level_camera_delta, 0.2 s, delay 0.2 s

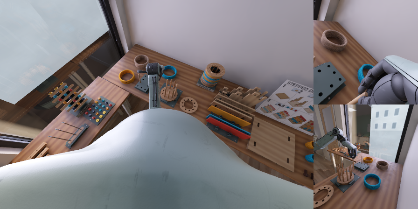R -3 702 577, 0 100 2, 27 -2 96, 4, tips 19 45 148, 31 68 150, 8 67 150, -13 48 77. Base. Head 5 64. Camera 1712, 0 90 44, 100 0 0

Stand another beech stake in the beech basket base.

R555506453500509500497t500502500i500499499m500499500r500500500 B500500500
